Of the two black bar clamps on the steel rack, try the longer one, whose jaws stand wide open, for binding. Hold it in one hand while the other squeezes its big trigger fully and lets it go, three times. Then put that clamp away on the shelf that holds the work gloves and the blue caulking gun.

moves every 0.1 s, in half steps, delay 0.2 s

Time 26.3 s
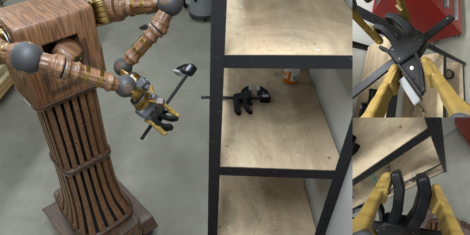C538 R486701499562578505441551437053e382621490 L472703523557550435423559478031e485620584

R490500502500500500497
hold
R493498506500500500490
R494498508498500498490
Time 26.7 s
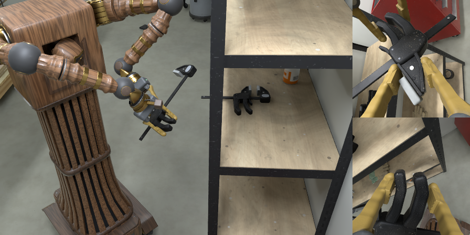C538 R485701498562579506441551438048e382621489 L471703523556551434422559479031e485620584

R494496510498500498490
R494496510498500498490
R496494509500500500490
hold
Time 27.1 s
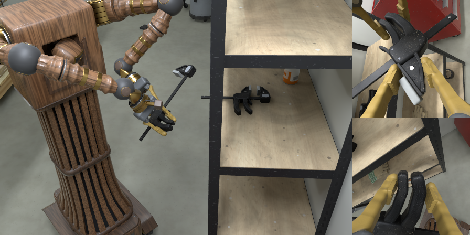C538 R485702498562579505441550437042e382621489 L471703523556551435422559479031e485620584

R496494509502502500510
R499490515502504500506
R504488518500504500520
R506486519
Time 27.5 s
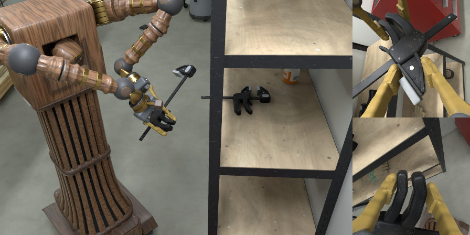C538 R485701499562579506441551437052e382622489 L471703523556551435422559480031e485620584

R507486521500500498529
hold
R498492511 L497498505500500498500
hold
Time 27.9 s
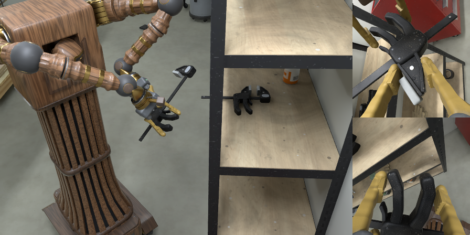C538 R487700500562578506441551437080e383621490 L471703523556551435422559479031e485620584

R494494508500502500509
R483482506
R470466505498500500509
R455448502498500498500
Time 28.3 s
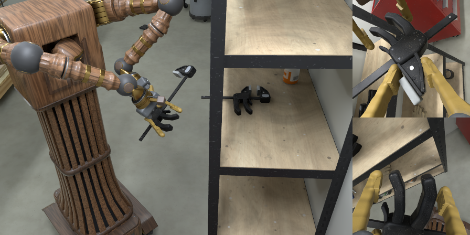C538 R486699501561579506441551438089e383621490 L472703523556550434422559479031e485620584

R448436504
R448438504
R456446504
R470466505
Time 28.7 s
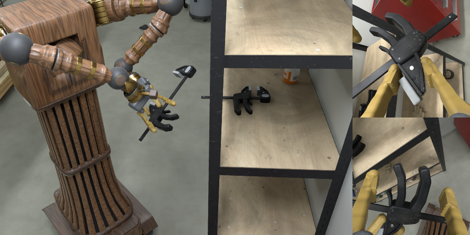C538 R479690500562578505441551438098e376610488 L471703523556550434422559479031e485620584

hold
hold
R495496507
hold
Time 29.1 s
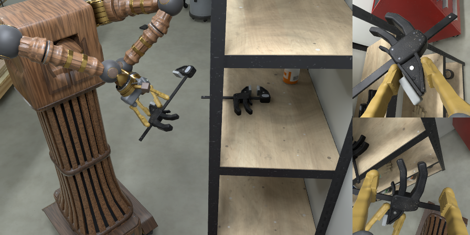C538 R476686500562579505441551438098e373607487 L472703523556550434422559479031e485620584

hold
R495502507 L497502503
R495512507e510548490 L497510503e500512498
R495524507e510562490 L497522503e500524498
R495534507e508574488 L497534503e498536500
R495544507e507586486 L497544503e498544498
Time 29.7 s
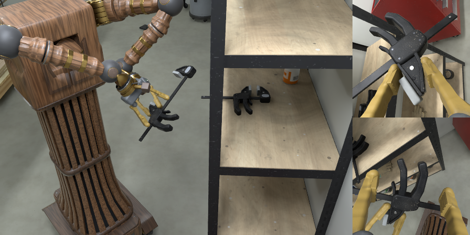C538 R476687500562579505441551438098e373608487 L471704523556550434422559479031e485622584

R495554505e509594486 L497554503e499554496
R495564505e511598485 L497564503e499564494
R495564505e511598485 L497564503e499564494
R495562507e509598486 L497560503e499562496
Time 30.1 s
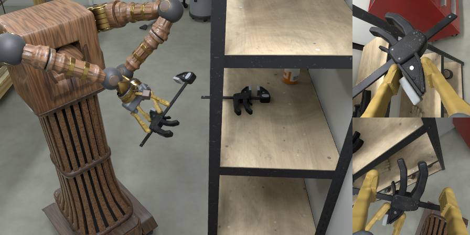C538 R476696500562579505441551437098e374617487 L471712523556551434422559479031e485631584

R495558507e509598486 L497558505e499558496
R495556507e509596486 L497556505e500556498
R495554507e507594486 L497556505e499556496
R495554507e507594486 L497554503e500556498
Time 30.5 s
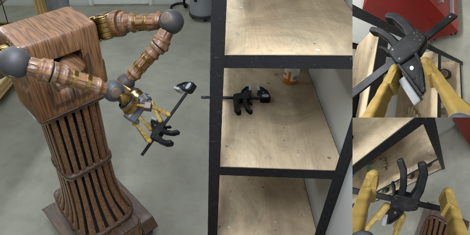C538 R476707500562579505441551438098e374627487 L471723523556550434422559479031e485642584

R495554507e507594486 L497554503e500556498
R495550507e507594484 L497550503e500554498
R495548505e507590484 L497548503e498550498
R495548505e505590485 L497548503e498550498
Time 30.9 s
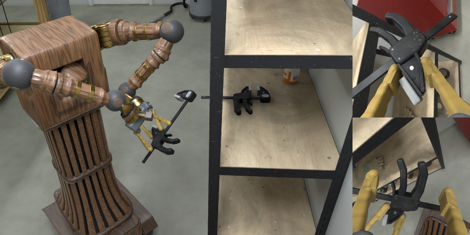C538 R476718500562579505441551437098e374637487 L471735523556550434422559479031e485652584

R495554505e507592486 L497554503e499556496
R495552505e507592486 L497554503e499554496
R497554505e508592488 L497556503e499556496
R495552505e508592488 L497552503e498554498
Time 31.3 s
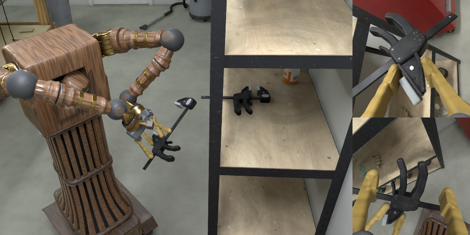C538 R476726500562579505441551437098e374646487 L471742523556550434422559479031e485661584

R495554505e507592486 L497552503e500554498
R495552507e507590486 L497550503e500552498
R497552507e507590486 L497552503e500554498
R497550505e508590488 L497552503e500554498
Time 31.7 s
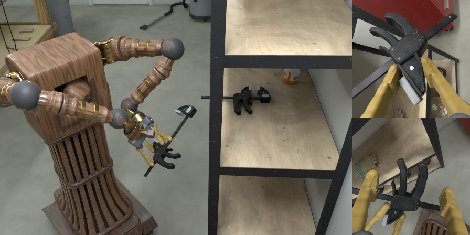C538 R476736500562579505441551437098e374656487 L471753523556551434422559479031e485670584

R495552505e507590486 L498552502e500554498
R495548505e505586487 L498546502e498548500
R495540505e503584487 L498538502e498542502
R497530505e503572487 L497528505
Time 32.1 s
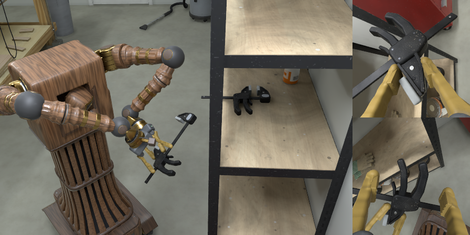C538 R476745500562579505441551437098e374665487 L471762523556551434422559479031e485679584

R497516505e505558487 L497516503
hold
R495502505
hold
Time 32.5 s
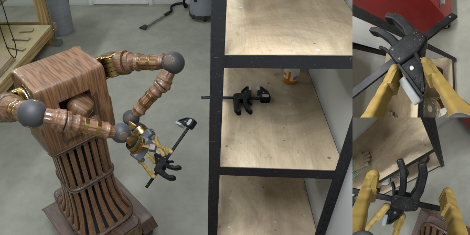C538 R476749499562578505441551438098e373670487 L471766523556550434422559479031e485684584

hold
R487496505 L509508504500498500500
R479490505 L525516503497496505500
R462482503 L550534503494490512500
